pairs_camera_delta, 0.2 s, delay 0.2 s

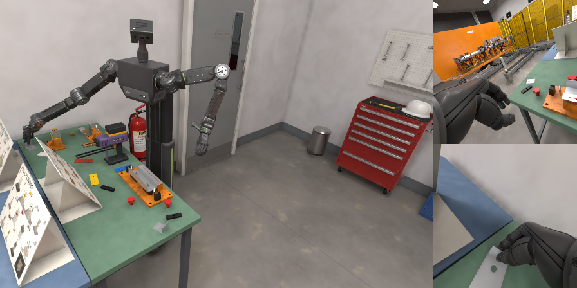R -1256 -9 1771, -17 95 26, -87 -27 42, 0, tips 13 32 106, 20 44 106, 6 44 106, -8 34 55, -18 33 50. L -112 49 1508, -40 89 20, -23 -31 92, 18, tips 12 -24 105, 17 -55 105, 3 -54 105, -10 -55 102, -23 -56 92. Base. Camera 1009, 10 -87 -49

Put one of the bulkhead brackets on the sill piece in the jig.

R: position x=+4 y=-38 z=-21 grip=+1 thumb thumb_x=+2 thumb_y=+16 thumb_z=-7 index index_x=-2 index_y=-8 index_z=-3 middle middle_x=-1 middle_y=-6 middle_z=-4 ring ring_x=+0 ring_y=+0 ring_z=-2 little little_x=+1 little_y=+0 little_z=-2 | L: position x=+0 y=+0 z=+0 rotation rx=+0.0 ry=+0.0 rz=+0.1 grip=+1 thumb thumb_x=+0 thumb_y=+0 thumb_z=+0 index index_x=+0 index_y=+0 index_z=+1 ring ring_x=+0 ring_y=+0 ring_z=+0 little little_x=+0 little_y=+0 little_z=+0 | base forward=+0 left=+0 turn_left=+0.0
